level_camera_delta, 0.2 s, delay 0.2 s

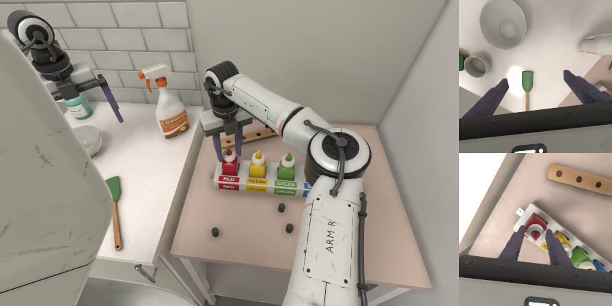R -32 558 478, 0 100 0, 94 0 35, 48. L -397 440 491, 0 100 0, 84 0 55, 128. Base. Camera 1538, -4 76 65, 100 6 0

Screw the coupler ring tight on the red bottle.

R500500500500498500475 L500500500 B500500500
